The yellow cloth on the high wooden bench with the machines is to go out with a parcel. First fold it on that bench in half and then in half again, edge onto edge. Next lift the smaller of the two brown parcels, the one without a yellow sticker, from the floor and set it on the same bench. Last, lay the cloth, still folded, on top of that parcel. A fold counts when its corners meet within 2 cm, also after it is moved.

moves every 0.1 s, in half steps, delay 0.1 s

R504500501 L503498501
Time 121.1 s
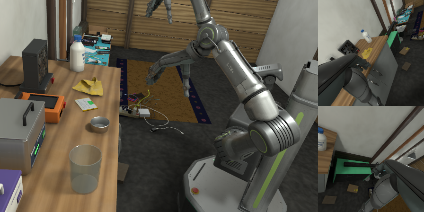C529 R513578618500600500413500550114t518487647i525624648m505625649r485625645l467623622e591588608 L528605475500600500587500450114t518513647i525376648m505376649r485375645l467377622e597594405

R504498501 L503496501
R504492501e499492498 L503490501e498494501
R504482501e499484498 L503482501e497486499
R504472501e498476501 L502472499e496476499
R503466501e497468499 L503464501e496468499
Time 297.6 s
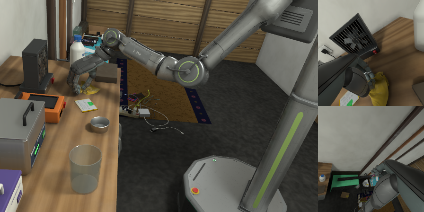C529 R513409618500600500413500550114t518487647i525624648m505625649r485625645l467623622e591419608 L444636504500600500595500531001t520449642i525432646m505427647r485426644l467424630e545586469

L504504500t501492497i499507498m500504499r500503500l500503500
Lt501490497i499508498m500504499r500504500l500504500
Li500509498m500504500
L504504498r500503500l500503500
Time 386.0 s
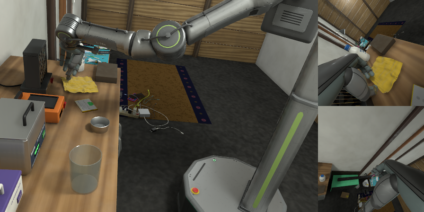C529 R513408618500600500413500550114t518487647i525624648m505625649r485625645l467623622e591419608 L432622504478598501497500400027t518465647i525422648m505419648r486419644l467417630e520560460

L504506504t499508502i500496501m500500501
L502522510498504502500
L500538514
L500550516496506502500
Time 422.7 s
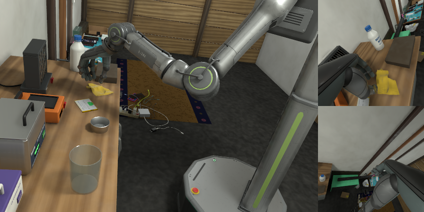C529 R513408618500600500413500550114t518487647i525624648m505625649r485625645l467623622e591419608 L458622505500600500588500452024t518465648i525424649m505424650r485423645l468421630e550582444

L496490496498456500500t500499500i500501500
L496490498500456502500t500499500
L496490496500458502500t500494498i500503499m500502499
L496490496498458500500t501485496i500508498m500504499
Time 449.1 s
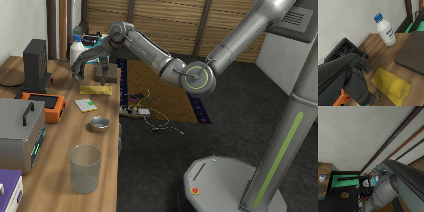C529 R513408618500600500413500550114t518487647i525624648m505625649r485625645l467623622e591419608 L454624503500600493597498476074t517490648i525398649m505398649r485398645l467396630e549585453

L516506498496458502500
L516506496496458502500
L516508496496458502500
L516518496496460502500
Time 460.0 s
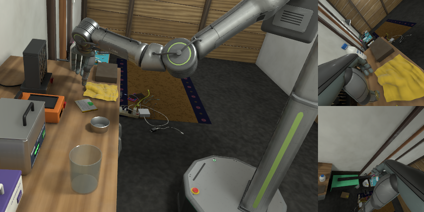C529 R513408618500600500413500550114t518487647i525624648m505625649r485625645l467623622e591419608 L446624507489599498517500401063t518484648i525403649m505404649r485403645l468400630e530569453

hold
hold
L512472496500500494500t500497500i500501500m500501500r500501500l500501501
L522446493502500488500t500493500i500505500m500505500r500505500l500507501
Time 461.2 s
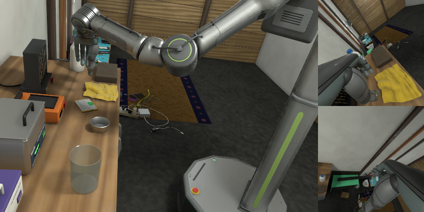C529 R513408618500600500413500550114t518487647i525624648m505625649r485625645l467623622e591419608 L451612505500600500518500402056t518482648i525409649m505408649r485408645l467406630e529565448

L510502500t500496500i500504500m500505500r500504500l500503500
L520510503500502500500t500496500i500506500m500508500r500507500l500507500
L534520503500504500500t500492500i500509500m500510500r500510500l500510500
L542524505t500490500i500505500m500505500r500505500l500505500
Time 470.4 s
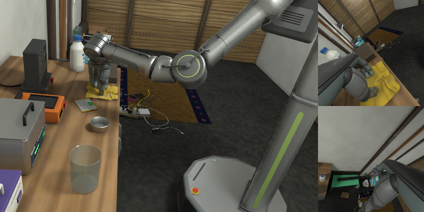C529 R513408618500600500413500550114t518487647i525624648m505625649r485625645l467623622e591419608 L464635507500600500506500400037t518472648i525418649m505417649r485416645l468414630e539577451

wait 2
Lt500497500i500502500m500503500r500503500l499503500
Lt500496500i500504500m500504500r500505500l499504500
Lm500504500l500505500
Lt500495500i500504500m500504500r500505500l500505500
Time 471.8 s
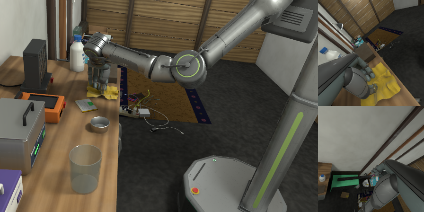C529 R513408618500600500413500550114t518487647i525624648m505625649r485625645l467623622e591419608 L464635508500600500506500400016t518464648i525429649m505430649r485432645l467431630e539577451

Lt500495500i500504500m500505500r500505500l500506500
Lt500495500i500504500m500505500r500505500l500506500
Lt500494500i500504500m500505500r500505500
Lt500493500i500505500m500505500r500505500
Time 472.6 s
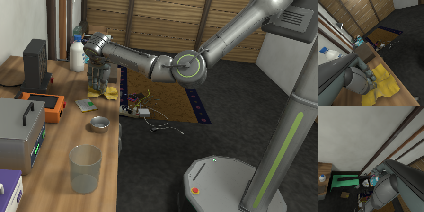C529 R513408618500600500413500550114t518487647i525624648m505625649r485625645l467623622e591419608 L464635507500600499506499400000t518457649i525439650m505442649r485442645l467440630e539577451

Lt500490499
L502504500t500489497m500502499
L502504500t502480493i499508497m500505498
Lt503471488i498513495m500507496
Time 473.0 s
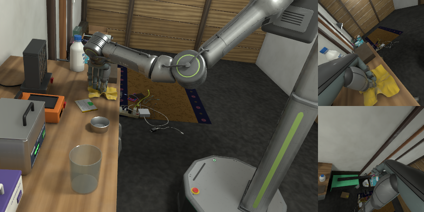C529 R513408618500600500413500550114t518487647i525624648m505625649r485625645l467623622e591419608 L464635507500600499506499400000t518452649i525441649m505442650r485442645l467440630e539577451

Lt503471487i498515494m501508496
hold
L504502500
hold
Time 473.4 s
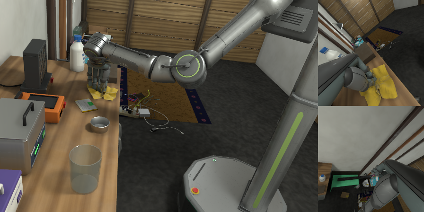C529 R513408618500600500413500550114t518487647i525624648m505625649r485625645l467623622e591419608 L464635507500600500506500400000t517448648i526441649m506444649r485442645l467440630e539577451

hold
L506494500500488500500
L508488500500474500500
L510486500500462502500
L510488500500456502500
L510492502500454500500
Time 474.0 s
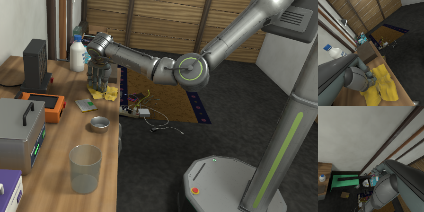C529 R513409618500600500413500550114t518487647i525624648m505625649r485625645l467623622e591419608 L464635507500600499518499402000t518448648i526440649m506444649r485442645l467440630e542578448

L510496502502454500500
L508498502502454500500
L508498500500454502500
L508496500500454502500
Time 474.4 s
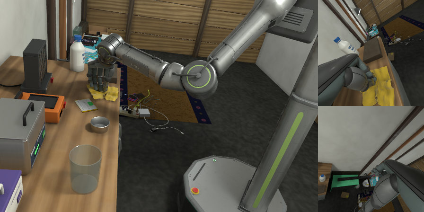C529 R513408618500600500413500550114t518487647i525624648m505625649r485625645l467623622e591419608 L466634507500600500544500410000t518448648i526440649m506444649r485442645l467440630e549582445

L510496500500456502500
L510496502500456500500
L510496502500456500500
L508498502500454500500
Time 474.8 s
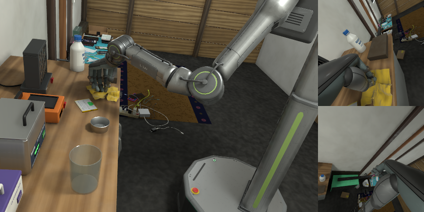C529 R513408618500600500413500550114t518487647i525624648m505625649r485625645l467623622e591419608 L466634507500600500566500425000t518448648i526440649m506444649r485442645l467440630e554585444

L508498500500454500500
L508498500500454500500
L510496500500454500500
L510496500498454500500
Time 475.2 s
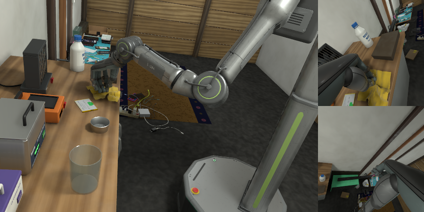C529 R513408618500600500413500550114t518487647i525624648m505625649r485625645l467623622e591419608 L468634508500600500584500445000t518448648i526440649m506444649r485442645l467440630e559589446

L512496502498456500500
L514496502498456498500
L516498502498456494500
L518498503498456492500
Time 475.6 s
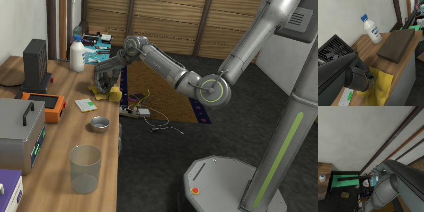C529 R513408618500600500413500550114t518487647i525624648m505625649r485625645l467623622e591419608 L469634508501600500595499469000t518448648i526440649m506444649r485442645l467440630e563592451

L520498505498456492500
L524498505498456490500
L528498505498458486500
L538496505499470476500
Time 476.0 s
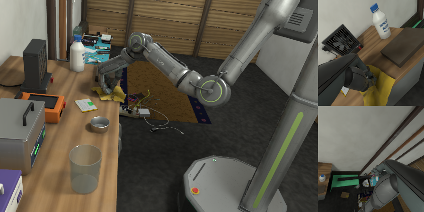C529 R513409618500600500413500550114t518487647i525624648m505625649r485625645l467623622e591419608 L472634508506600501600494495000t518448648i526440649m506444649r485442645l467440630e564595457

L548496505499482466500
L554496506501492458500
L556498506503496454500
L550498503503500454500
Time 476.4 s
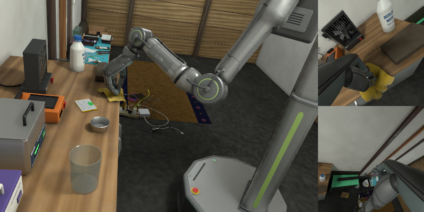C529 R513408618500600500413500550114t518487647i525624648m505625649r485625645l467623622e591419608 L480633509522597502597478510000t518448648i526440649m506444649r485442645l467440630e562594461

L544498503505502454500
L536498503505502454500
L532498503505502454500t500501500i499501499m499496500r500498500l500499500
L530498503505500456500i499499499m499495500r500496500l500497500
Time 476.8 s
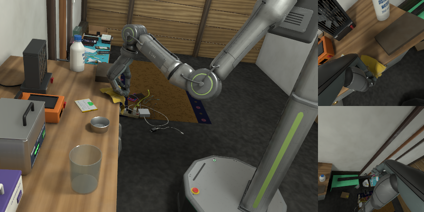C529 R513408618500600500413500550114t518487647i525624648m505625649r485625645l467623622e591419608 L489634510547588505588453510000t518448648i526440649m506444649r485442645l467440630e555591460

L528498503505500460500
L518498503503500472500t501497500r500498500
L510496500t502494499i499500500m501500500l500499500
Lt502496499i500498500m500500501
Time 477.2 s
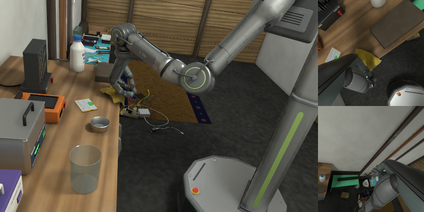C529 R513408618500600500413500550114t518487647i525624648m505625649r485625645l467623622e591419608 L494633510566575507574433508000t516452649i525442649m505439649r485439645l467437630e549588462

Lt502498499i500498500
Li501498500
Lm500500499
hold
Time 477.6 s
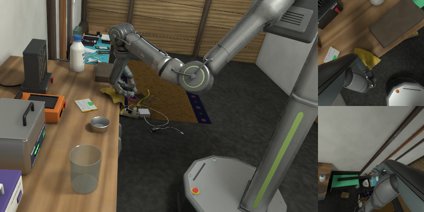C529 R513408618500600500413500550114t518487647i525624648m505625649r485625645l467623622e591419608 L494633510568573507573432508000t516453649i525442649m505439650r485439645l467436630e548587462

hold
Lt501496499
hold
hold
hold
hold
hold
hold
hold
hold
hold
Lt502497499
hold
Lm500501500
hold
Lt501496499
Lt501497499
hold
hold
Lt501496499
hold
hold
hold
hold
Li501497500
Lt501497499i501497500
Li501497500
hold
Lt501496499
hold
hold
hold
hold
Lt501497499
hold
hold
Lt501496499
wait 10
Li500496500
Lt501497499
hold
Li501497500
Lt501496499
hold
hold
hold
L498476500500500504500t501497499i501493502
L492454500500500510500t501500499i501490502m500497500r500497500l500497500
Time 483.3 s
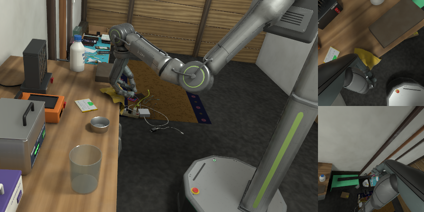C529 R513408618500600500413500550114t518487647i525624648m505625649r485625645l467623622e591419608 L494633510568573507573432508000t516452648i526442649m505440649r485439645l467436630e548587462

L478446499497500522500t501507500i501487502m500492500r500492500l500494500
L468454499497500530500t501511500i501486501m500489500r500491500l498489500
L462468499497500536500i499493498m500491500r500491500l499491500
L458480499497500538500i499494498l500494500
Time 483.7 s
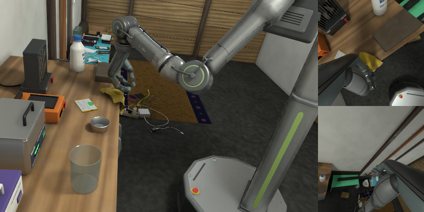C529 R513408618500600500413500550114t518487647i525624648m505625649r485625645l467623622e591419608 L491626510560580507579440508008t517458648i527432652m505432649r485432645l467430630e548586460

L458486499495500540500
L458488499495500540500i500497500
L458488499495500540500t501500500
L460492501495500540500
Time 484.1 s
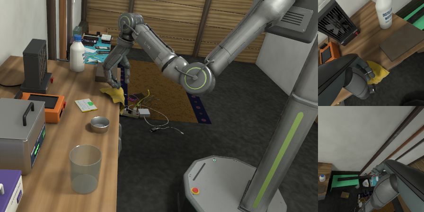C529 R513408618500600500413500550114t518487647i525624648m505625649r485625645l467623622e591419608 L482624509540591504591459510018t517462647i526426650m505428649r485427645l467424630e550588460

L460498501497500540500t501499500i499501500
L462506499497500540500
L466526497497500538500
L474546497495500536500
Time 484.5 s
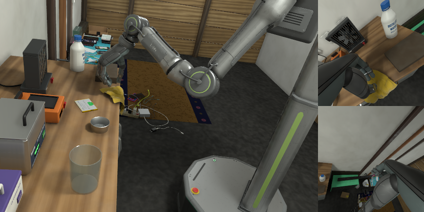C529 R513408618500600500413500550114t518487647i525624648m505625649r485625645l467623622e591419608 L473624509519598502598481510017t518462647i525427649m505428649r485426645l467424630e555591460

L482558499497500528500
L492556500497500518500
L498538500500500510500
hold
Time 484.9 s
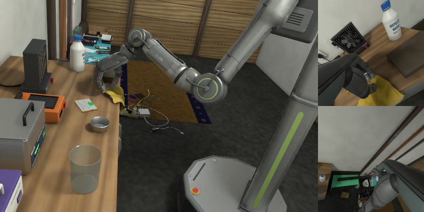C529 R513408618500600500413500550114t518487647i525624648m505625649r485625645l467623622e591419608 L468632509502600500599498510016t518462647i525427649m505428649r485426645l467424630e563595462

hold
L502500500
hold
hold
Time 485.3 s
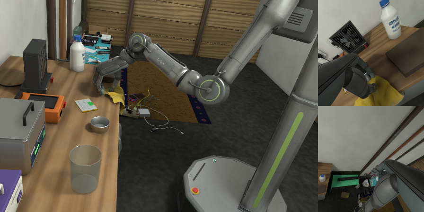C529 R513408618500600500413500550114t518487647i525624648m505625649r485625645l467623622e591419608 L468635509500600500599500510016t518462647i525427649m505428649r485426645l467424630e565596463

hold
L502502500
L502504500
L502506500r500501500l500501500
L504508500t500496500i500502500m500501500r500505500l500505500
Lt501492498i500504499m500502499r500506500l500506500
Lt501490497i500505498
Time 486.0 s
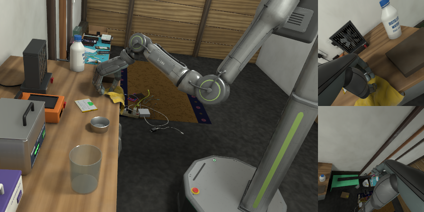C529 R513408618500600500413500550114t518487647i525624648m505625649r485625645l467623622e591419608 L468635509500600500599500510015t518461647i525428649m505428649r485428645l467426630e565596463

Lt501495499i500503499m500502500r500503500l500503500
Lt500501500
Li500499501m500500501
L506504500t499503501r500501500
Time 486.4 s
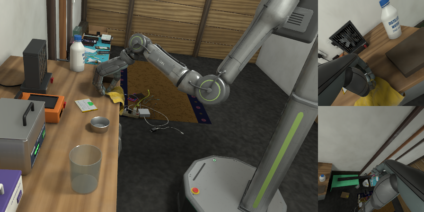C529 R513409618500600500413500550114t518487647i525624648m505625649r485625645l467623622e591419608 L468636509499600500599501510003t519454646i525433647m505431648r485433645l467431630e565596463

L502504500t499503501i500498501m500498501
L492506500t500503501
L482506499t500503501m500499501l500501500
L472506499i500497501
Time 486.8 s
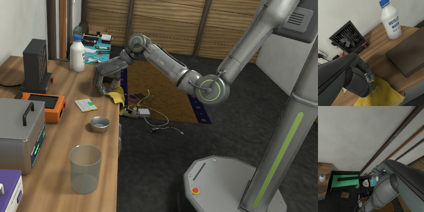C529 R513408618500600500413500550114t518487647i525624648m505625649r485625645l467623622e591419608 L468636509500600500599500510007t518457647i524433648m505431648r485434645l467431630e565596463

L466506499t500500501
L462506501
L466506501r500501500
Li501500500l500501500
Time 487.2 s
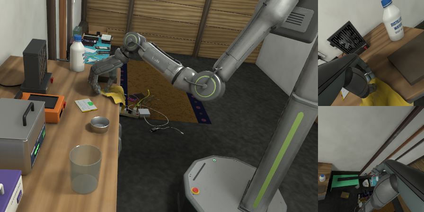C529 R513408618500600500413500550114t518487647i525624648m505625649r485625645l467623622e591419608 L462635509500600501599500510015t517463649i524431649m505430649r485434645l467432630e559594464

hold
L498508498i500501500r500501500
hold
Lm500501500
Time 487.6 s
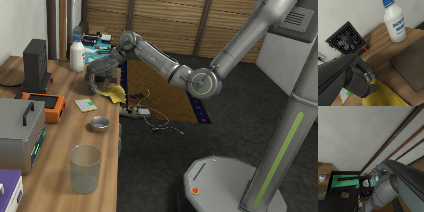C529 R513409618500600500413500550114t518487647i525624648m505625649r485625645l467623622e591419607 L459635509501600501599499510016t516464649i525431649m505430649r485435645l467433630e557593465

hold
hold
Lt501496499
hold
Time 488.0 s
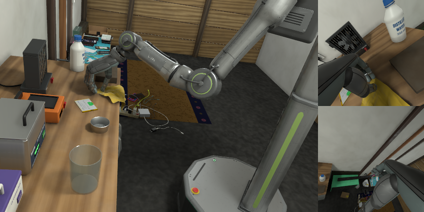C529 R513408618500600500413500550114t518487647i525624648m505625649r485625645l467623622e591419608 L459635509500600501599499510013t517462649i525431649m505431649r485436645l467433630e557593465

hold
hold
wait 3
L498506508498508502500
L489506518498520502500
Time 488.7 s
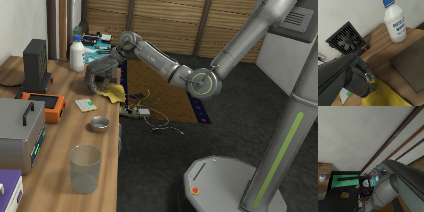C529 R513408618500600500413500550114t518487647i525624648m505625649r485625645l467623622e591419608 L459635509500600500599500510012t517461648i525431649m505431649r485436645l467433630e557593465

L483506526498532502500
L479506529500538502500
L479506531500538502500
L479504533500538502500
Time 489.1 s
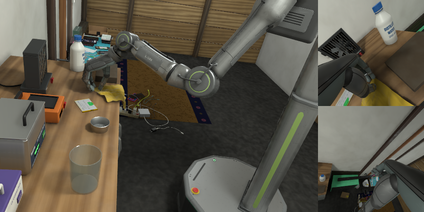C529 R513408618500600500413500550114t518487647i525624648m505625649r485625645l467623622e591419608 L456635513500600499600500492012t515461648i525431649m505431649r485436645l467433630e555592465

L479504531502538502500
L477504529502536502500t503499500i500498500m500498500r500495500l500496500
L475504527502534502500t504500500i500496500m500496500r500491500l500493500
L504498498500496500500l500493500
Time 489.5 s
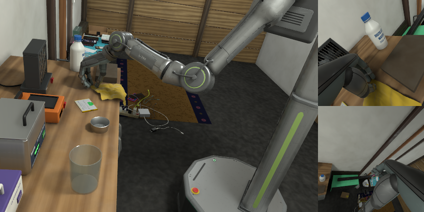C529 R513408618500600500413500550114t518487647i525624648m505625649r485625645l467623622e591419608 L452635518500600499596500471014t515462648i525430649m505430649r485433645l467431630e550589465

Lt504499500l500495500
Lt503499500
hold
hold
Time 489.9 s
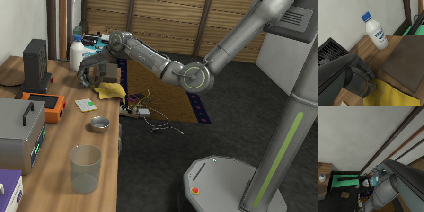C529 R513409618500600500413500550114t518487647i525624648m505625649r485625645l467623622e591419608 L452635517500600499597500475015t519460648i525427649m505427649r485427645l468425630e550589465

Lt500501500
R506502502 L500500504500506500500t499501500
L496502512500514500500
L487504518502524500500
